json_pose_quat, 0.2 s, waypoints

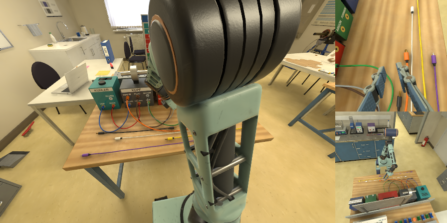R 466 -43 118, 17 -54 -83, -96 -29 -1, 28. Base. Head -9 41. Camera 3 122 547, 74 -11 -66, -15 -99 0
{"arm": {"position": [0.466, -0.043, 0.118], "rotation": [0.172, 0.768, -0.569, 0.240], "gripper": 0.028}, "base": [0.000, 0.000, 0.000], "head": [-0.151, 0.720]}

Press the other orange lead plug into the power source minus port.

{"arm": {"position": [0.445, -0.082, 0.110], "rotation": [0.189, 0.723, -0.624, 0.227]}, "head": [-0.148, 0.720]}
